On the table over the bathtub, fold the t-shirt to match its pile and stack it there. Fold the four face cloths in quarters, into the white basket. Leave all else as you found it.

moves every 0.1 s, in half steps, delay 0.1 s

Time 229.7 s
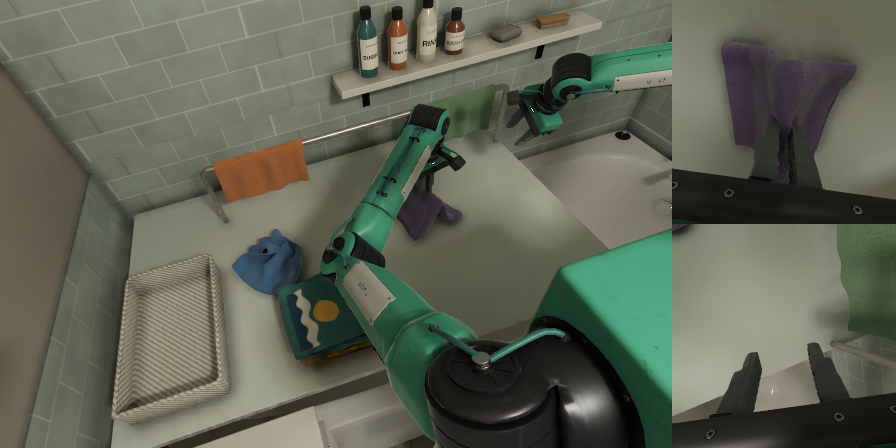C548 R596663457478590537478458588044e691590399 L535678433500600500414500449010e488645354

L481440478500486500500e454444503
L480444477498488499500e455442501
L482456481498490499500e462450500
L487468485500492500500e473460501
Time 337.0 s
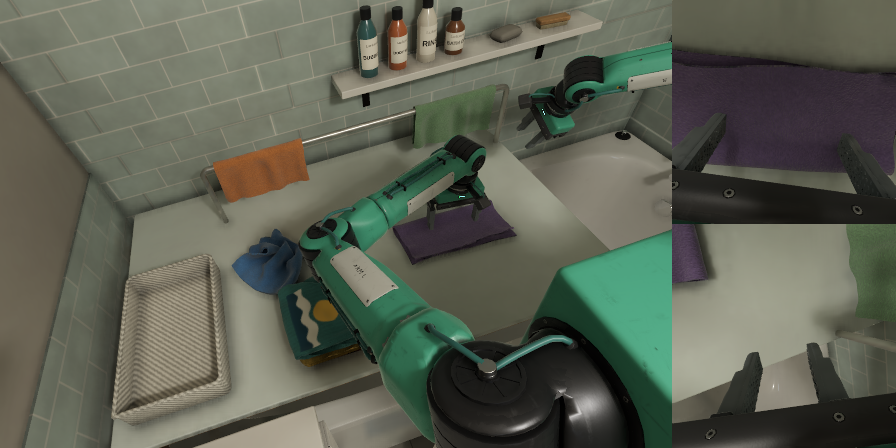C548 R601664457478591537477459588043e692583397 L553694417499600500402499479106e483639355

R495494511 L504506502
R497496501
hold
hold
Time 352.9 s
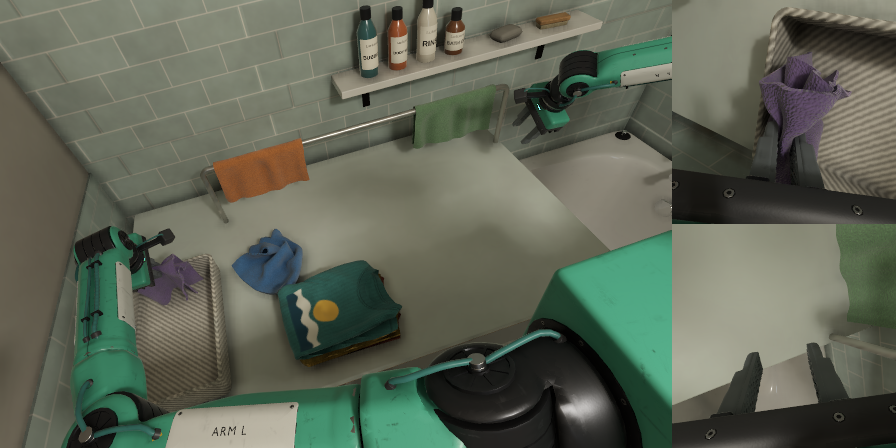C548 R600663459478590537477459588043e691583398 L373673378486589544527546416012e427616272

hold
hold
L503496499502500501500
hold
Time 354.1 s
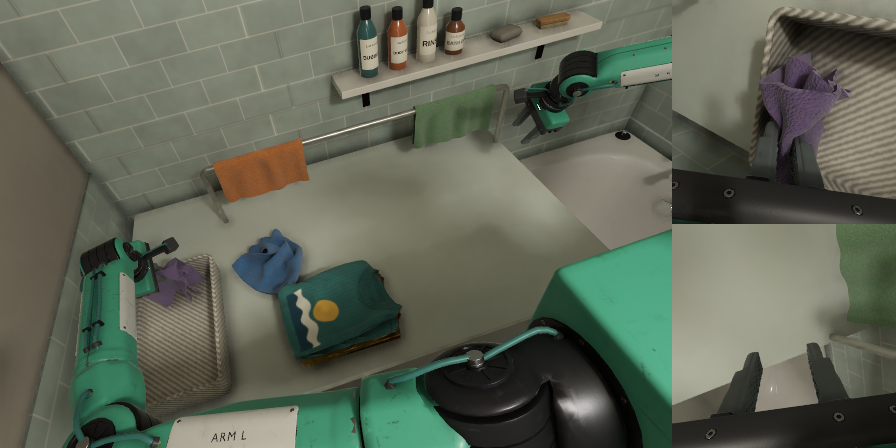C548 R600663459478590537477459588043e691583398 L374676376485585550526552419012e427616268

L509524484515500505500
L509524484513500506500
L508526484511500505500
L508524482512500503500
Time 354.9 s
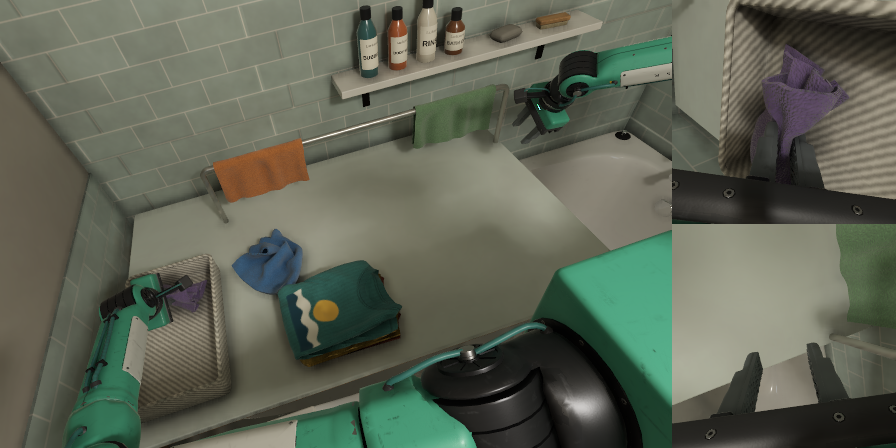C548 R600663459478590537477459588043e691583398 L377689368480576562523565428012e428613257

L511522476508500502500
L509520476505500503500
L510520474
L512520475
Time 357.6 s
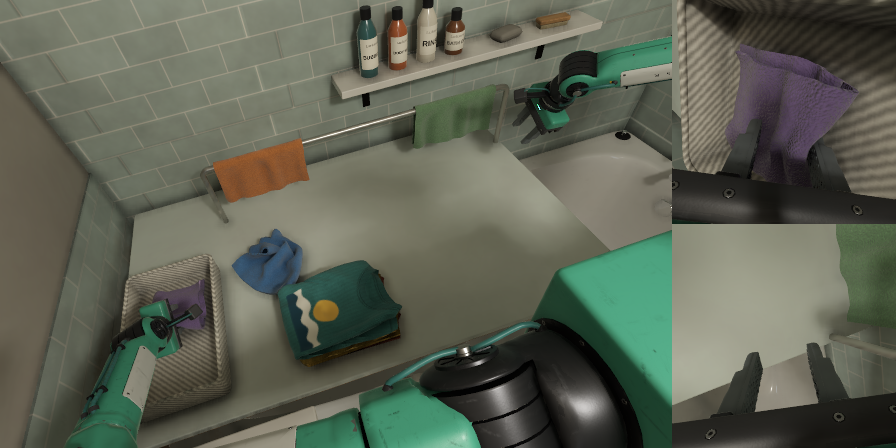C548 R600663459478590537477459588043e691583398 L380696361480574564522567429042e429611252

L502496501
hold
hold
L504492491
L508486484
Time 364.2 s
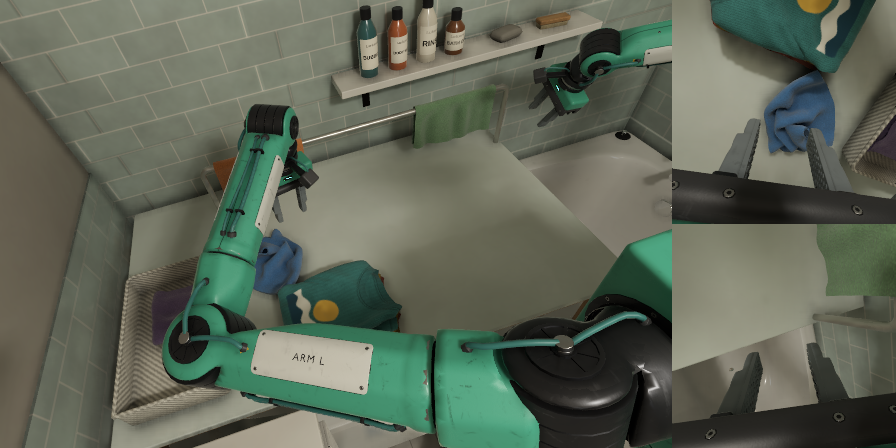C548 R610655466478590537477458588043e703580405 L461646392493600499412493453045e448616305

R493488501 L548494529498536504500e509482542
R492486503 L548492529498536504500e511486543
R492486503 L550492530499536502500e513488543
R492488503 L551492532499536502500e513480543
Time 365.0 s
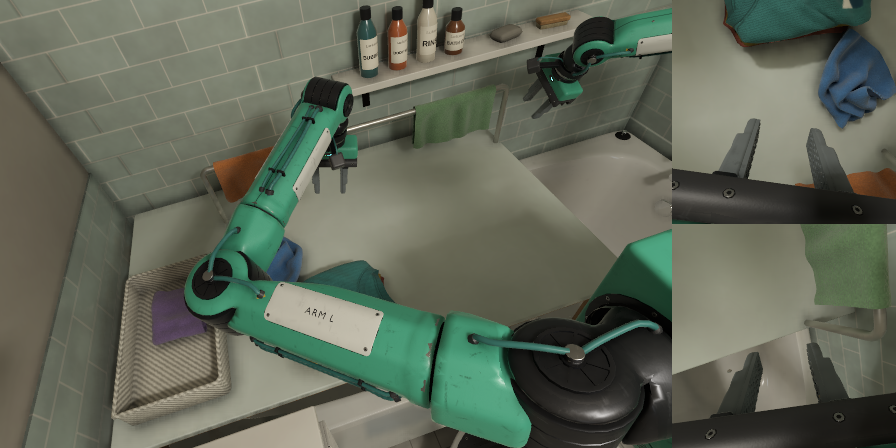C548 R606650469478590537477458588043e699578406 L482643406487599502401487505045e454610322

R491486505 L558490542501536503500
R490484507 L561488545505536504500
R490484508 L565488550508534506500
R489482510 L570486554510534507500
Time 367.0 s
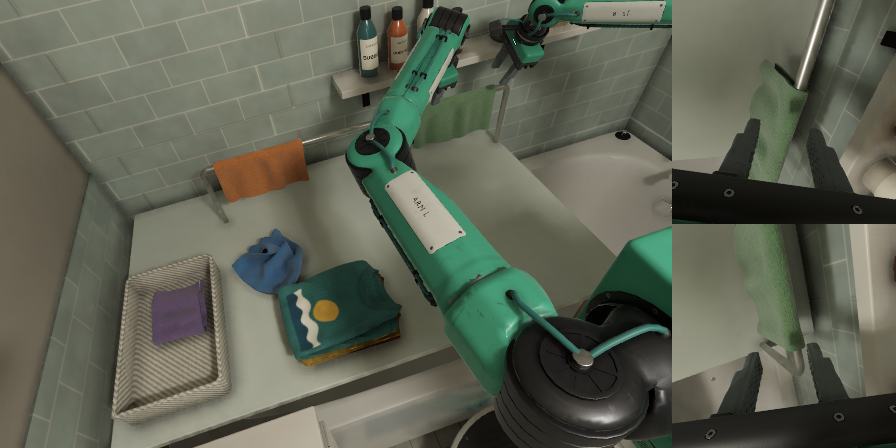C548 R591639494478590537477458588043e674579413 L545637482496591542468459585045e512603373

L498498504
hold
hold
hold
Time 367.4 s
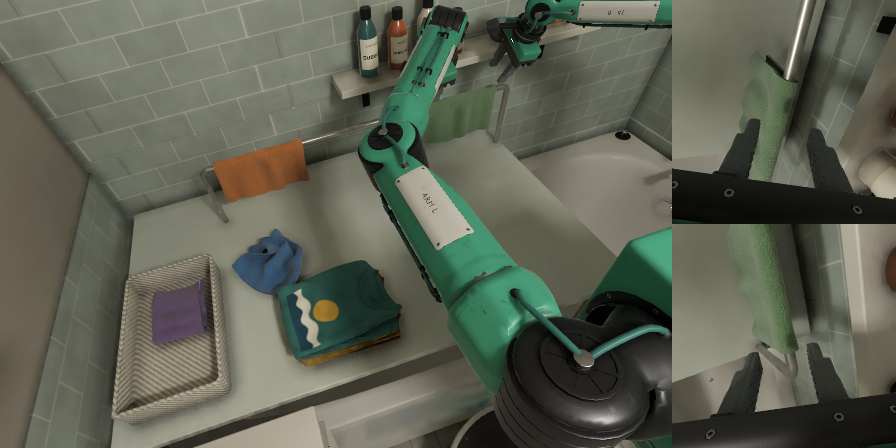C548 R590639495478590537477458588043e674580413 L545637483496590543469458585045e513603374

hold
L498498495
R501496498 L496498494
hold
hold
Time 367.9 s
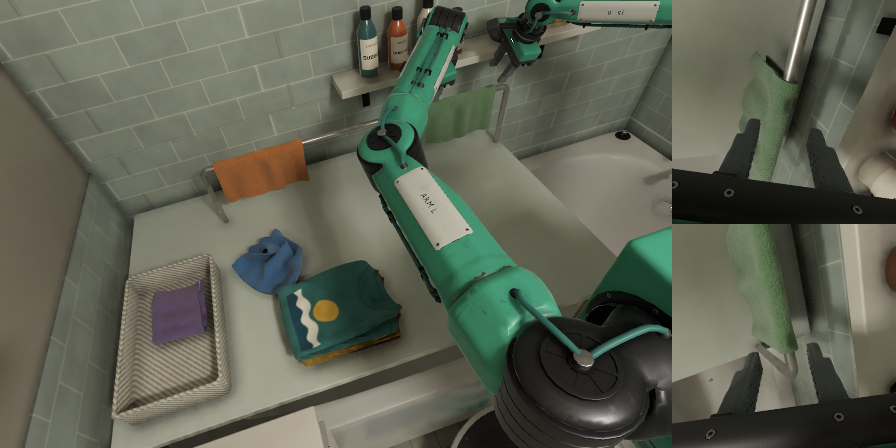C548 R590639495478590537477458588043e674580413 L545638483496590543469458585045e512603374

hold
R498504499 L498504499
R497510503 L498510504
R497518505 L497518505
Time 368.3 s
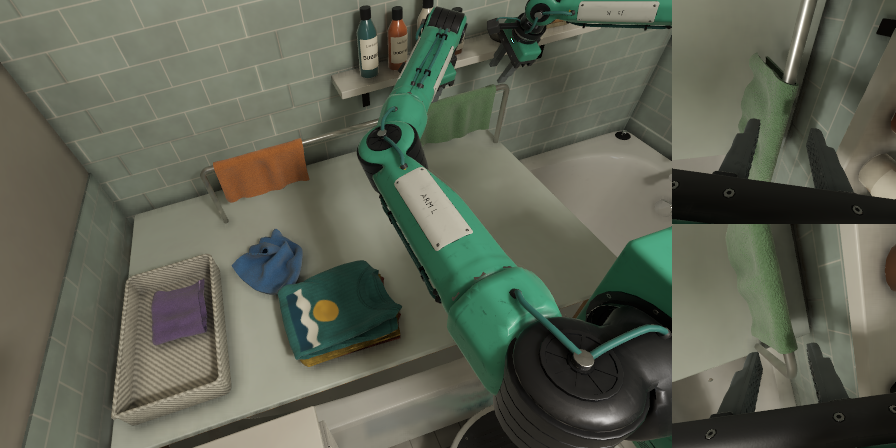C548 R590640496478590537477458588043e673580413 L545639484496590543469458585045e513604374

R497522507501500498500 L497522507502500501500
R497526507 L494524508
R495524506 L496524509
R496524509 L496524509
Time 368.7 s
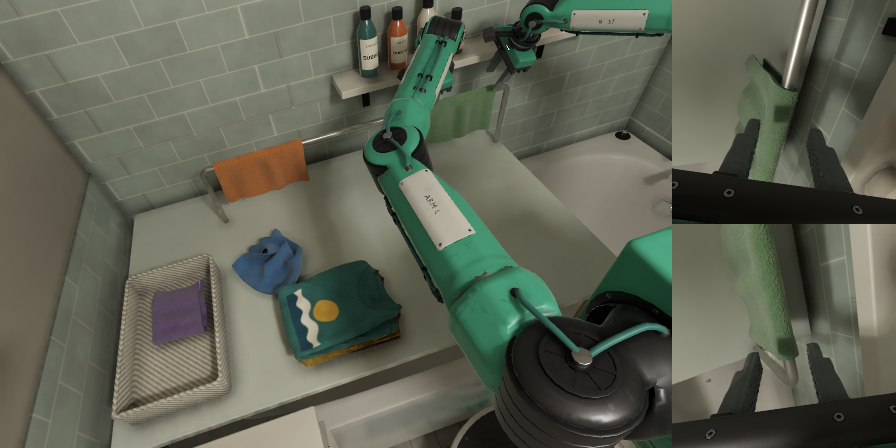C548 R589647498479590537477458588043e671584414 L544645487496590543469458585045e516606375

R498522510 L497524507
R497524507 L495524506
R494522508 L495524506
R494524508 L497524507
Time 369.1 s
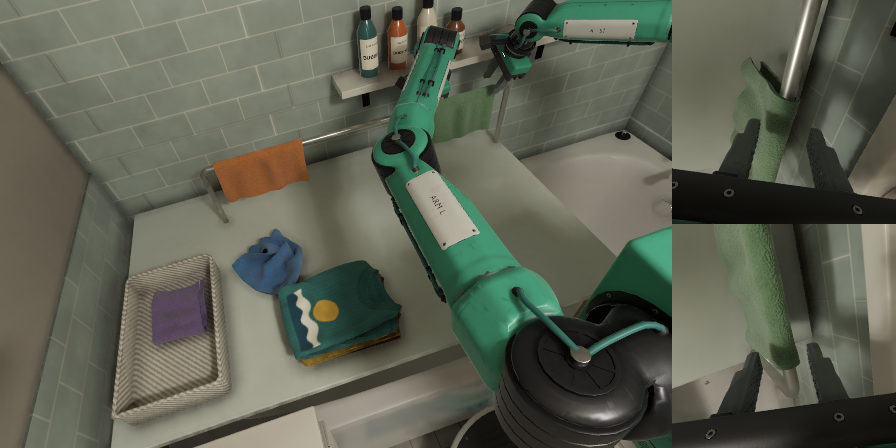C548 R589652501478590537477458588043e668588415 L543650489496590543469458585045e519608375

R497524507 L497524507
R497524507 L495522506
R496522509 L495520506
R496518505 L497516503
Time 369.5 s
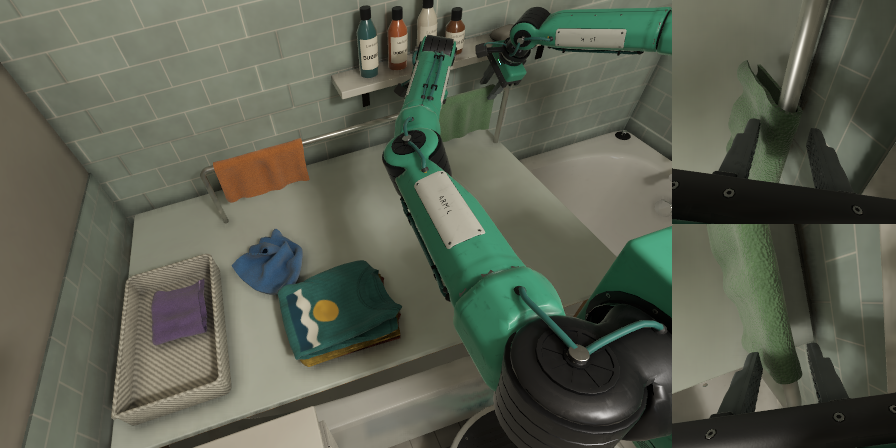C548 R588658503478590537477458588043e664592415 L542656492496590543469458585045e524610376

R498510504 L498512499
R500504500
L498500495
hold
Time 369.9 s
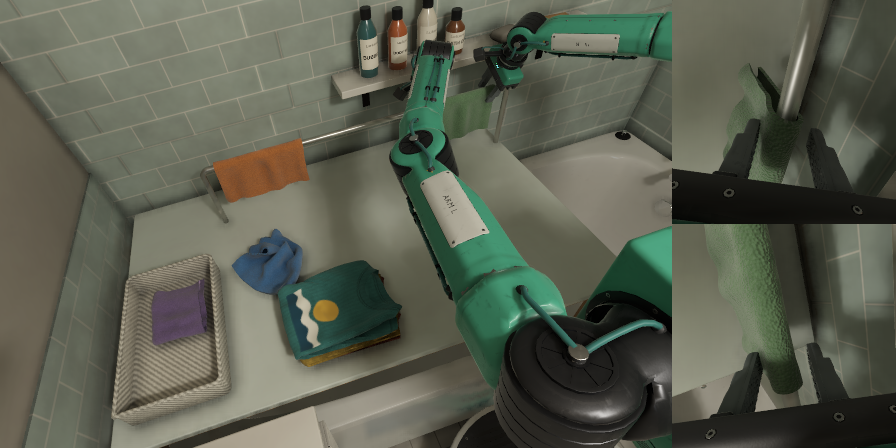C548 R588660504478590537477458588043e663593416 L542658493496590543469458585045e526610377

hold
hold
hold
L499496493
R499496493 L500496491
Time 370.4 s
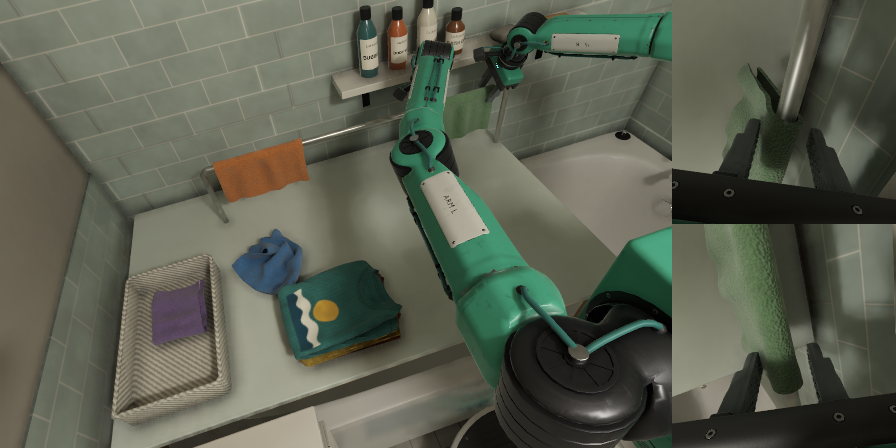C548 R588660504478590537477458588043e663593416 L542658493496590543469458585045e526610377

hold
hold
R501498498
hold
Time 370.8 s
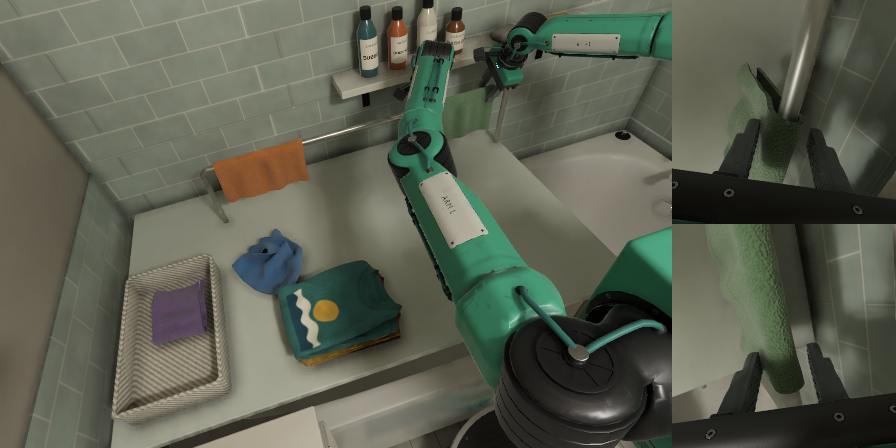C548 R588659504478590538477458588043e664593416 L542658493496590543469458585045e525611376

hold
R500496496500500500497 L499496493500500500497
R499496497500500500496 L499496493500500500496
hold
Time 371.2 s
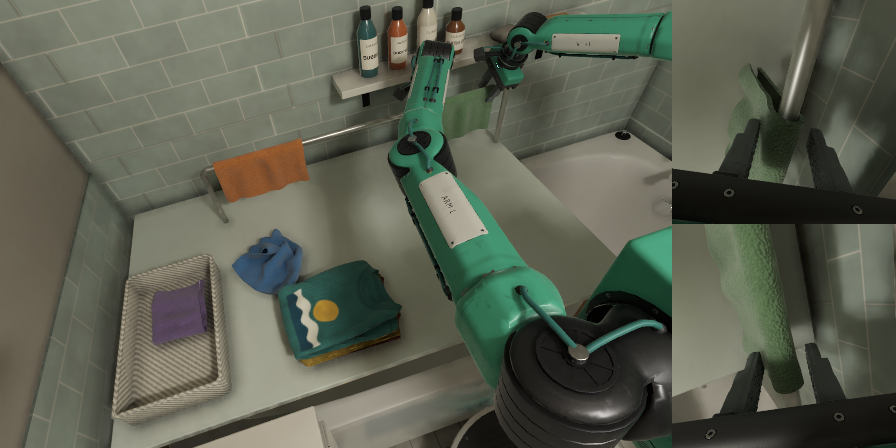C548 R588659504478590537477458588039e664593416 L542658492496590543469458585041e525611376

R497498497500500500497 L501498494501500498497
hold
R500498496501500498497 L499498493500500500497
hold
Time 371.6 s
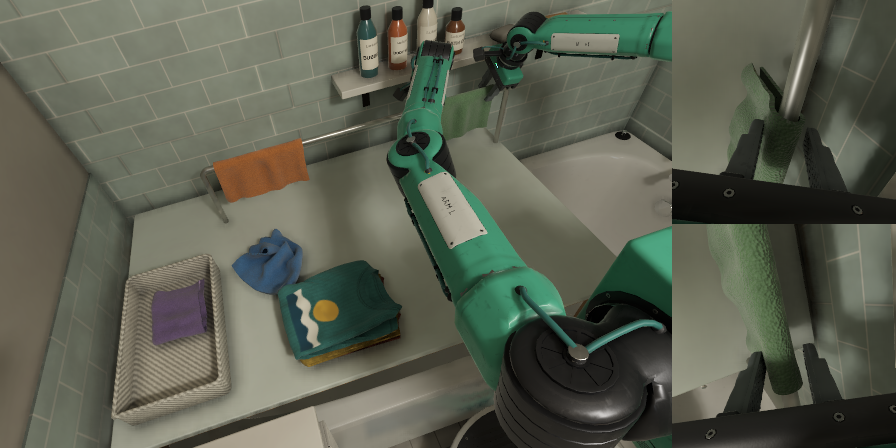C548 R588659504479590537477458588033e663593416 L542658492496590543469458585035e525611376

R500496496500500500497 L500496496500500500497
hold
R500498496502500501497 L501498494502500501497
L499498493
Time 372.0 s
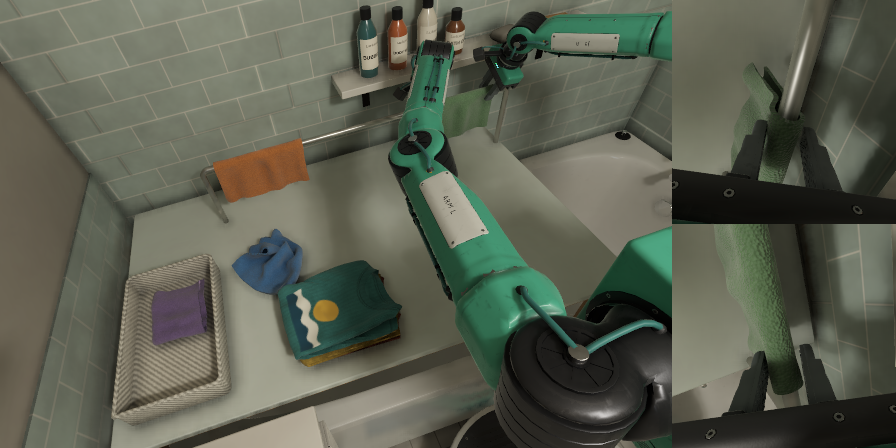C548 R588660504479590538477458588027e664593416 L543658492496590544469457585029e525611376

R499496497500500500497 L496498494500500500497
hold
hold
R499496497500500500497 L500496496500500500497
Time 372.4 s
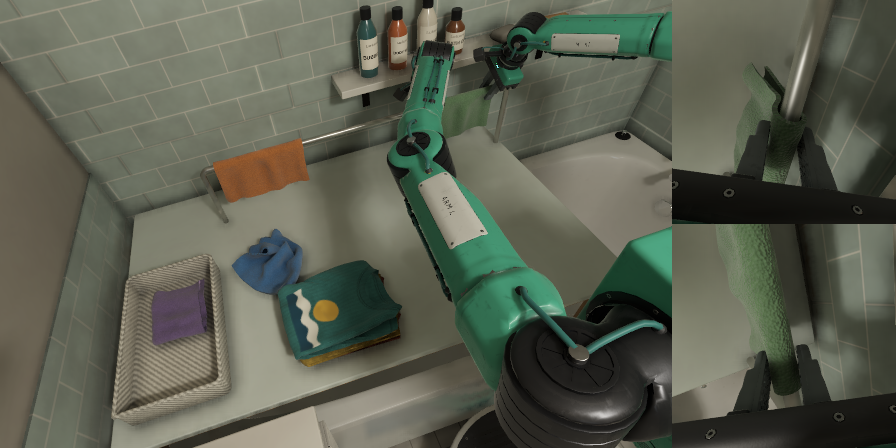C548 R588659504479590537477458588025e663593416 L542658492496590543469458585027e525611376

hold
hold
L497496497
L497496497503500499500
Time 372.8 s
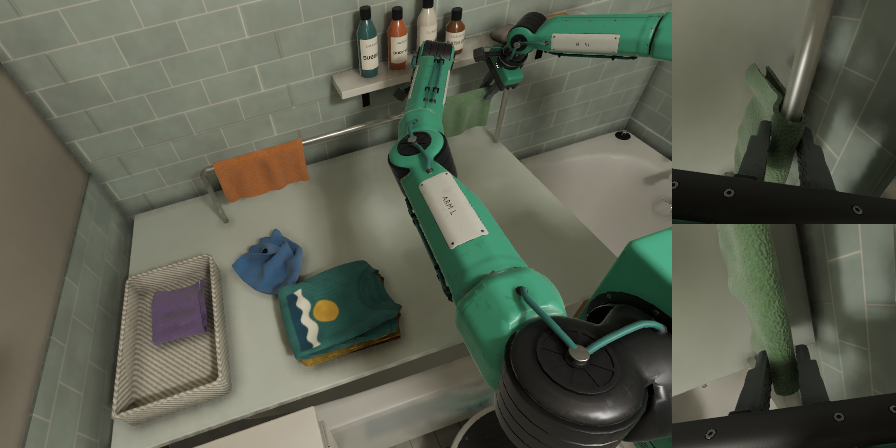C548 R588659504479590537477458588023e663593416 L542658492496590543469458585025e525611376

hold
hold
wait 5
R500494496502500501497 L498494495500500500497
R500492496 L499492493
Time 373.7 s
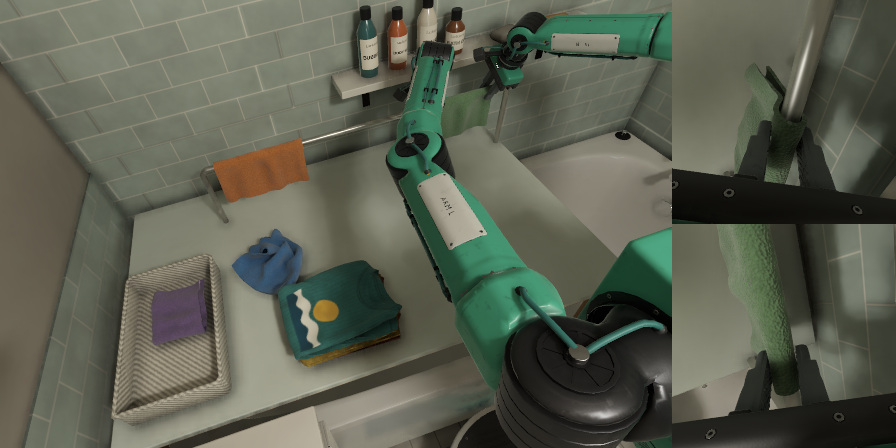C548 R588659504479590537477458588023e664593416 L542658492497590543469458585025e524611376

R501490494e488492501 L499490493
R501488494e492494498 L499488493502500501497
R501486494 L500486491
R501488494 L499486493
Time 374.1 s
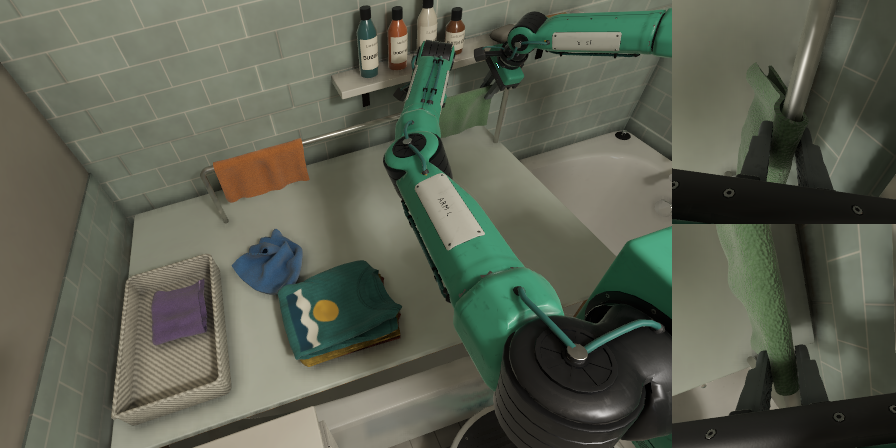C548 R588659503478590538477458588022e664591415 L543657491496590543469458585022e523611376

R501488494 L499488493
R501488494 L499488493
R501488494 L500486491
R502488492 L500486491e505490503
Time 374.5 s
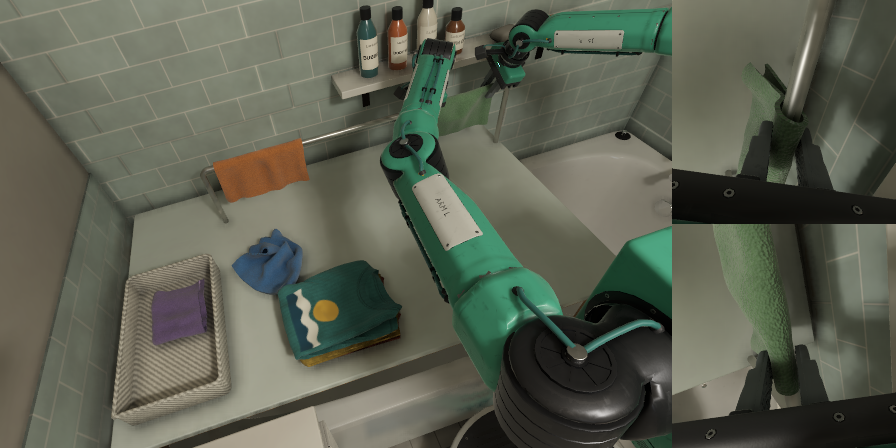C548 R588657503478590537477458588022e665590415 L543656491496590543469458585022e521611376

R499488493 L501486494
R499490493 L501488494
R498492495
R500494496500502500497 L498492495
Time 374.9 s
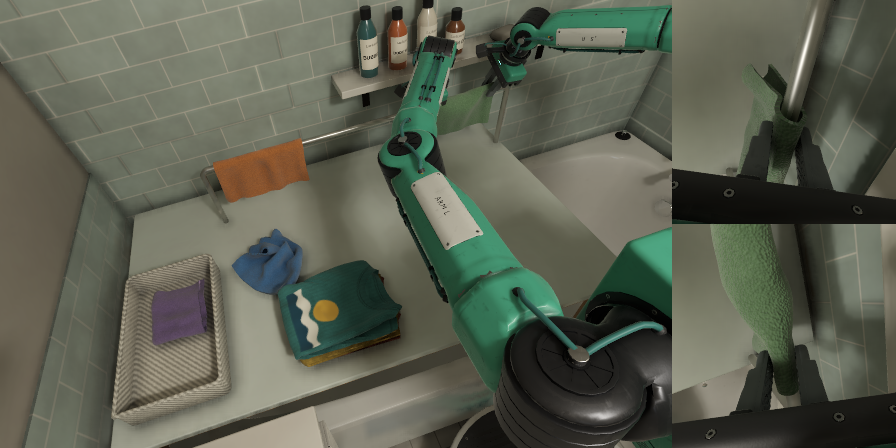C548 R588656502478590538477458588021e666589415 L543654490496590543469458585022e521610376

R500496496 L498492495
R500496496501500498497 L498492495
R500496496 L500492496
R500496496500500500497 L500492496
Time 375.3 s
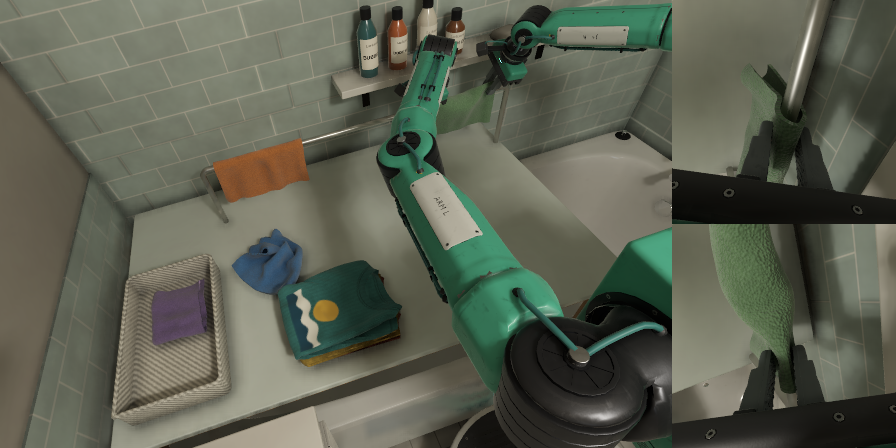C548 R589655502479590538477458588017e666589415 L543654490496590543469458585022e520609375

R500496496 L500492496500500500497
R500496496500500500497 L498494495
R500496496 L498494495
R500496496500500500497 L498494495
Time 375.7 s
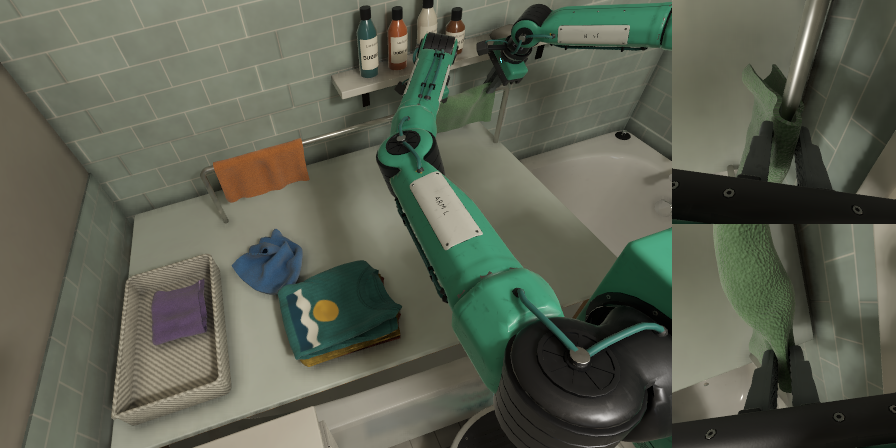C548 R589654501479590538477458588012e666588415 L543652490496590543469458585021e520609375

R500494496 L501494494
R501494494500500500497 L501496494
R501494494 L499496493501500498497
R501496494 L499494493
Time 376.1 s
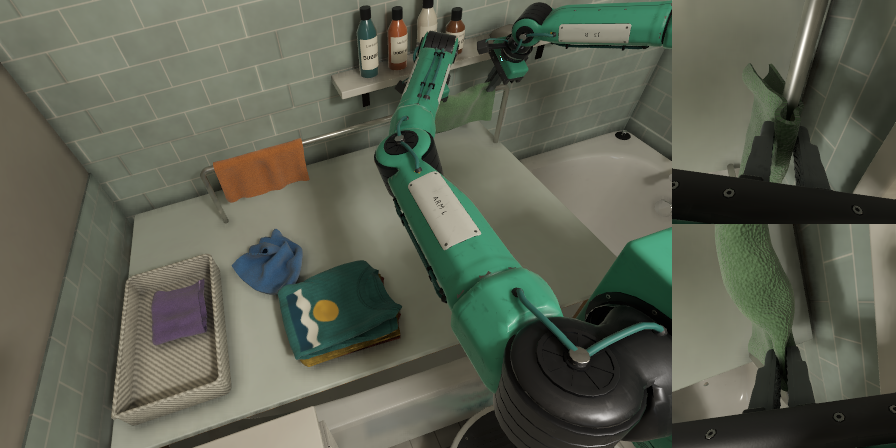C548 R589653501479590538477458588007e667588415 L543652489497590543469458585016e519609375

R500496496 L500494496500500500497
R500494496
L501496494502500501497
hold
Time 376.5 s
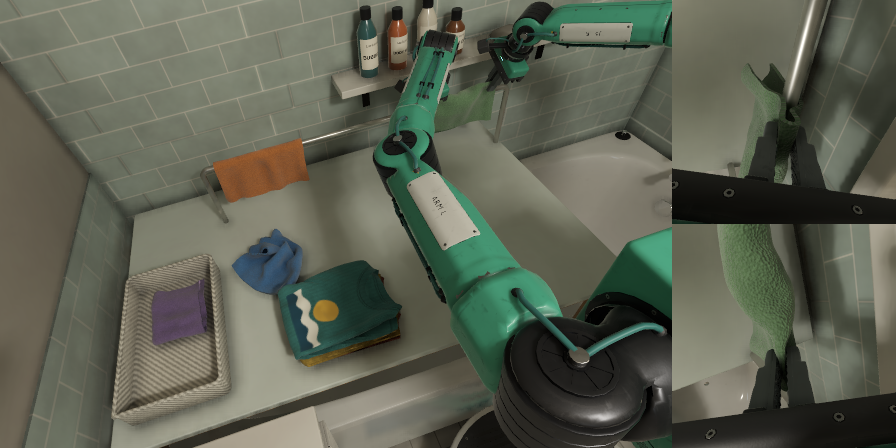C548 R589653501479590538477458588007e667587415 L543651489497590543469458585012e518609375

L498498495500500500497
hold
hold
hold
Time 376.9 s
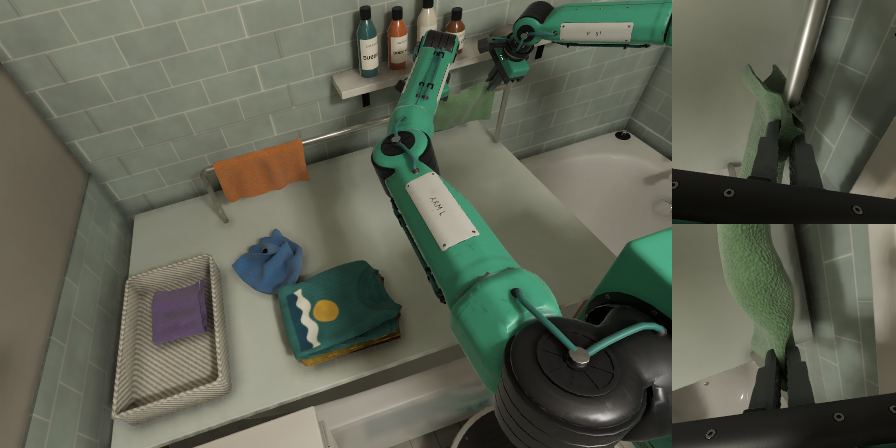C548 R589653501479590538477458588007e667587415 L543651489496590543469458585011e518609375

hold
L499498497
hold
hold
L499500497
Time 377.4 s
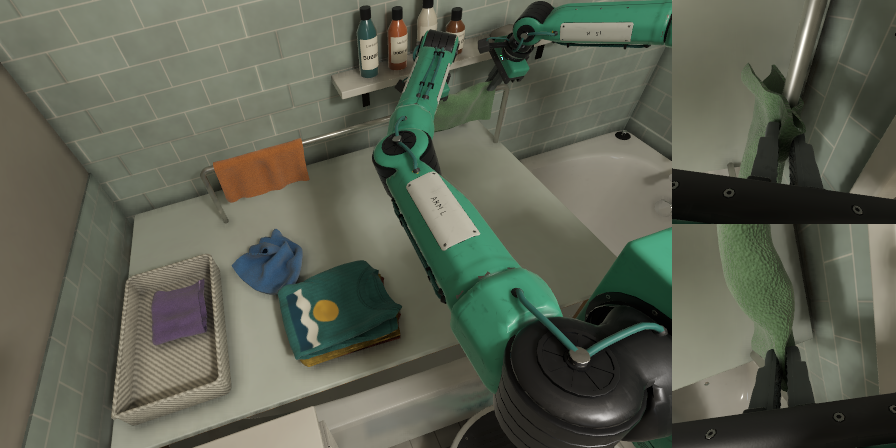C548 R589653501479590538477458588007e667587415 L543651489496590543469458585011e519609375

hold
hold
hold
L500496496500500500495
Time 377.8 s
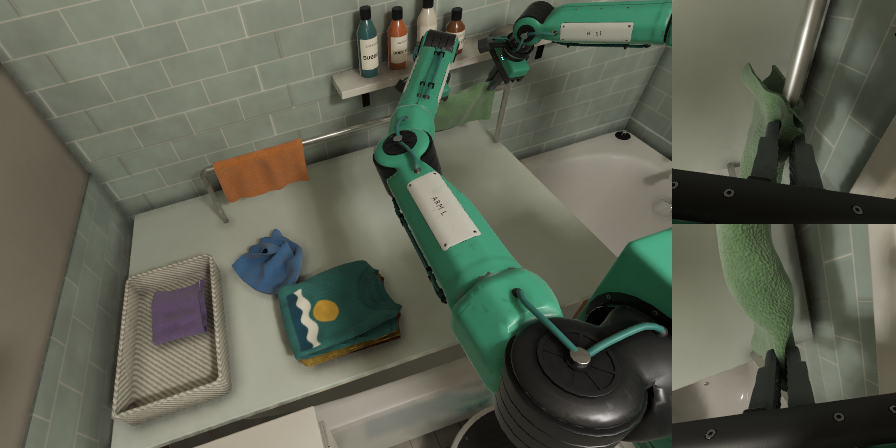C548 R589653501479590538477458588007e667587415 L543651489496590543469458585011e519609375

R500494496 L501494494500500500495
R501492494 L501492494501500498495
R501490494 L501490494
R501490494 L502488492500498500500
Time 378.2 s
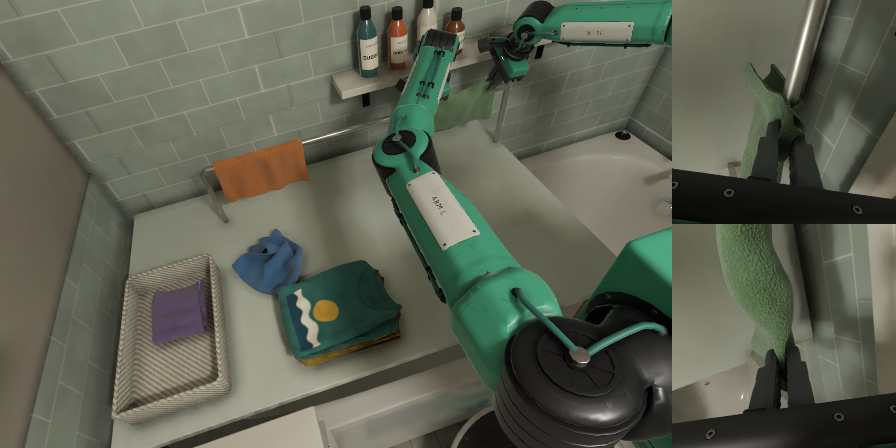C548 R589652500479590537477458588007e668587415 L543650489497590543469458585008e518608375

R501488494 L502486492
R501490494 L500490491
L499492493
R498496495
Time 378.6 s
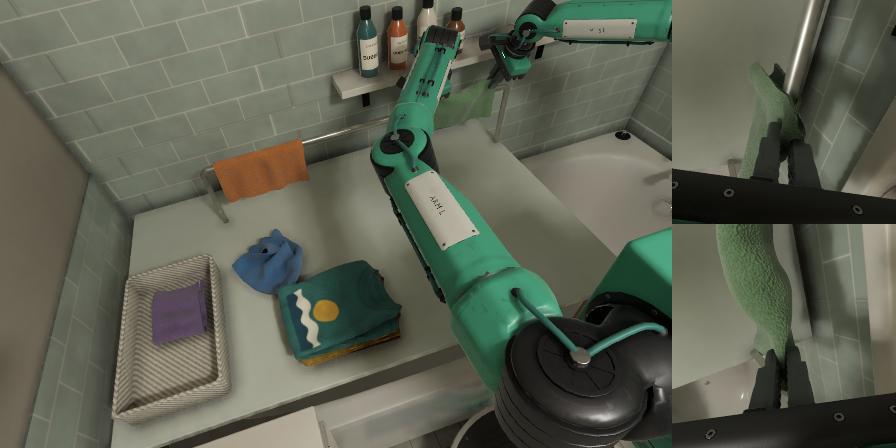C548 R589651500479590538477458588007e668586415 L544648488496590543468458585008e517608375

hold
hold
hold
R502480492 L502480492
R504462486 L501462487
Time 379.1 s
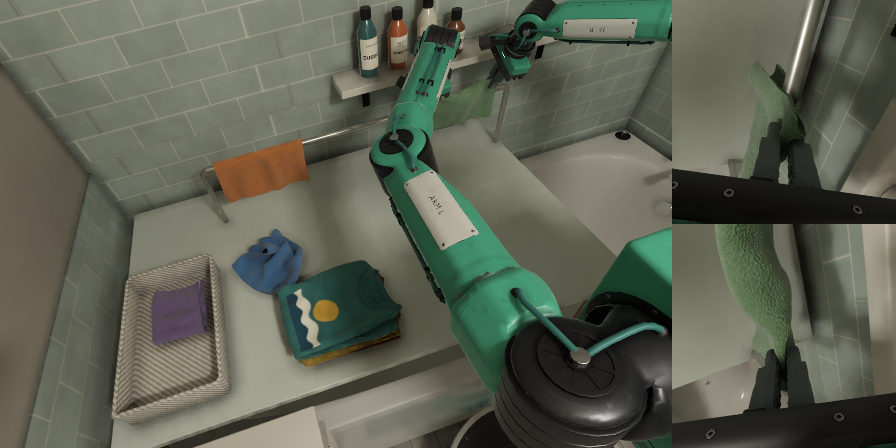C548 R589650500479590537477458588007e669585414 L544648488496590543468458585008e517607375

R506442483 L501442483
R506430478 L503430479502502501500
R505422480 L504424482
R504424482 L503422484e505458503
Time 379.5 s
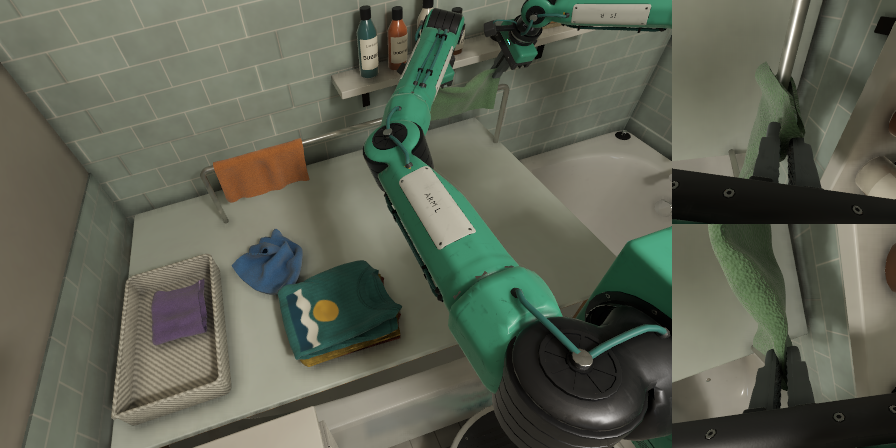C548 R590635496479590538477458588007e672578413 L545633485496590544469457585008e514601374

R503426484 L503424484e504454500
R504430482 L503428479
R505448465 L508450459
R508474444 L510476441
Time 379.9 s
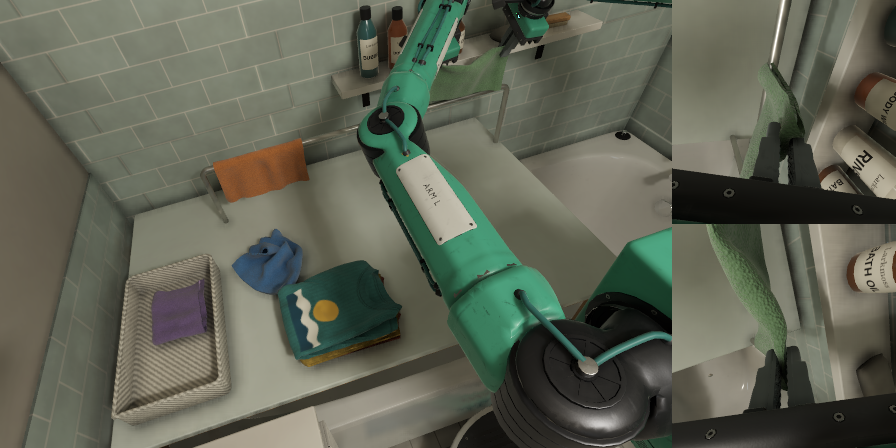C548 R591622492479590538477458588007e676571410 L546619480496590544469457585008e511594373

R507494433 L507494428
R502508428e534486489 L504508425498500499500
R495526434e523494493 L497526430
R487538441e512504499 L488540440
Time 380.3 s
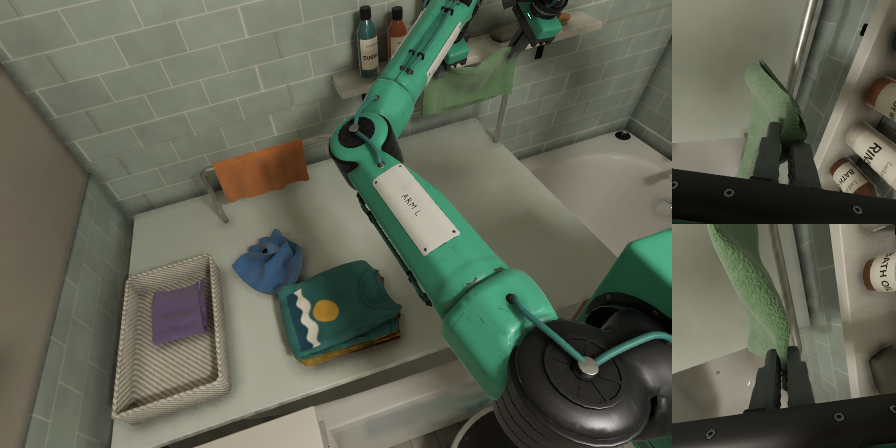C548 R592623478479590538477457588007e684567408 L547621465496590544469457585008e497598367

R482554452e497514505 L480554451
R479560464e490520508 L479564464
R478566472e484524510 L478568470
R479566475e482526511 L479566473
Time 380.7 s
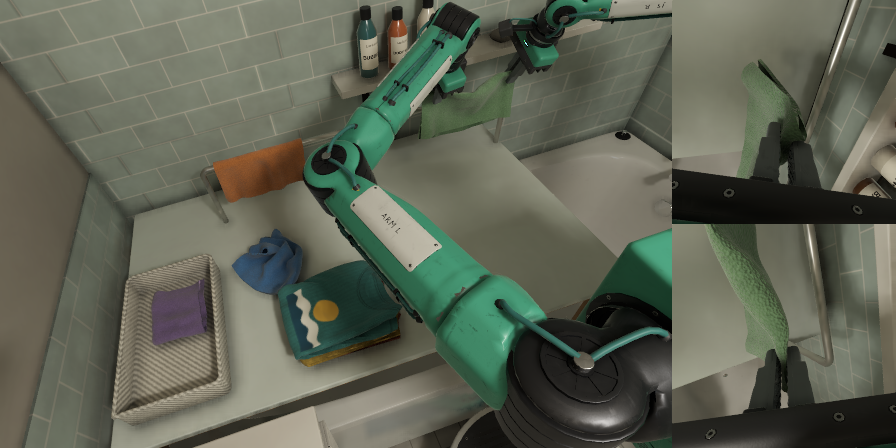C548 R588635470479590538477458588007e683570409 L543632458496590543469458585008e488606362

R480566476e482526511 L481566474
R481566474 L481568474
R479566473502498501500 L479566473
R478566472504500502500 L478566470502500501500
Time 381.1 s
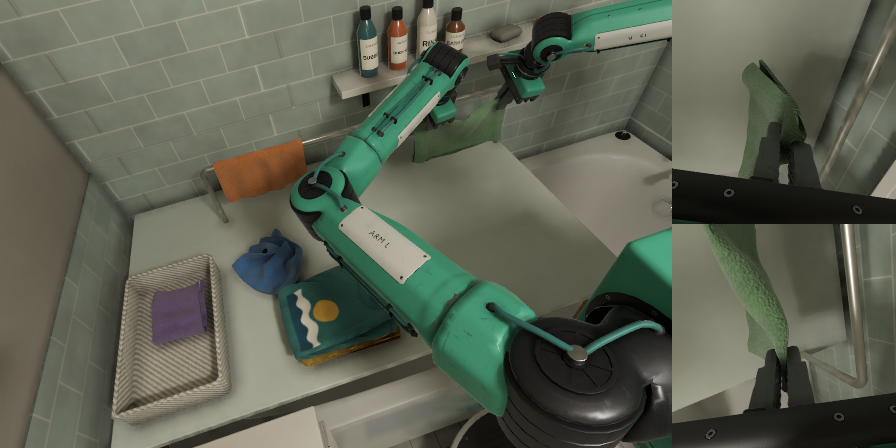C548 R584649465479590538477458588007e680576411 L539647453496590543469458585008e482615356

R478564472505500503500 L478564472506500501500
R478560472505500503500 L478560472508500502500
R483546479505500503500 L482546476e480522476
R488532483 L490532484504500502500
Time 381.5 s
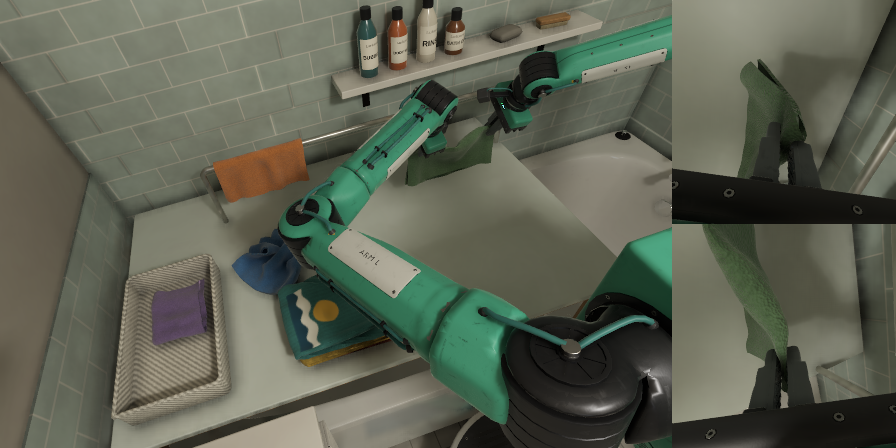C548 R579663460477588541478454586007e676581413 L533661447496588547469454583008e476622349

R495514491502500501500 L495516491
hold
hold
hold
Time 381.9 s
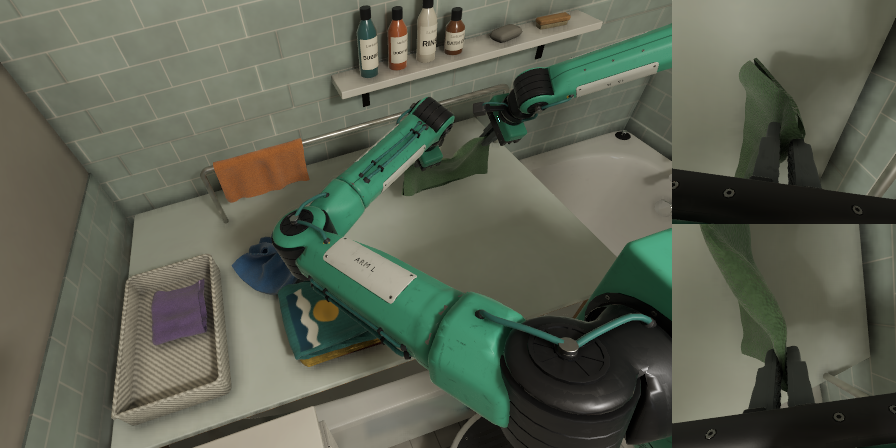C548 R578666459477588542478453586007e675582413 L532664446495588548470453583008e475623348

R501498498
hold
R503500499 L502496501
hold
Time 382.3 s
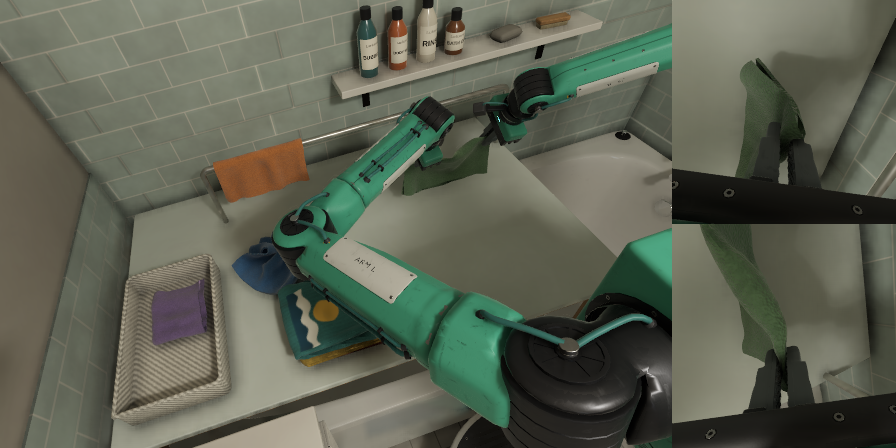C548 R578666459477588542478453586007e675582413 L532664446495588548470453583008e475623348

hold
hold
L501498498
hold
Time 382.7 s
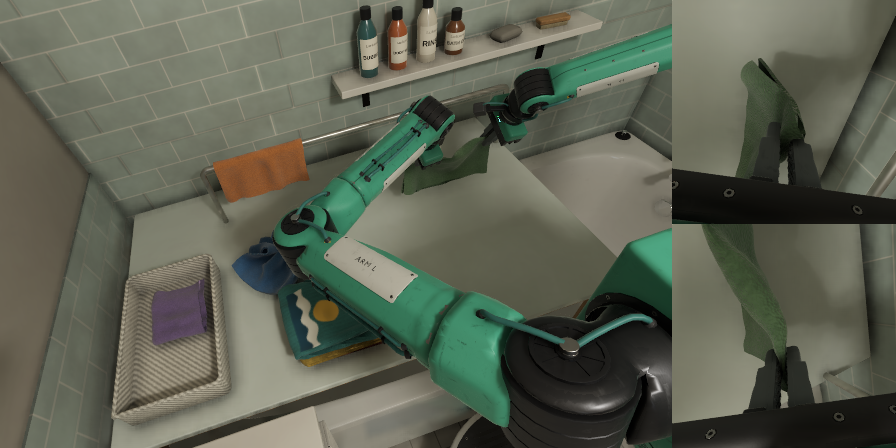C548 R578667459477588542478453586007e675582413 L533664446495588548470453583008e475622349

R499500497 L502502496
R499510493502502501500e488502501 L502510492502498501500
R500522485504502500500 L500522485504498502500
R501532478506500501500 L501534478506500501500
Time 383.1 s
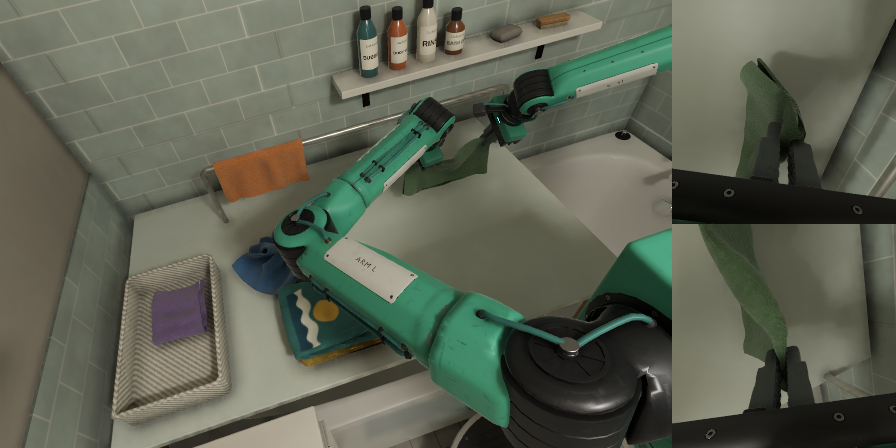C548 R578669458477587543479452585007e674583414 L533666446494587549469452582008e475624348

R501540474507500503500 L504542473506500501500
R504542471507502503500 L505542469505498503500
R506540468508502502500 L506540468505498503500
R507538466506500501500 L507538466508500502500
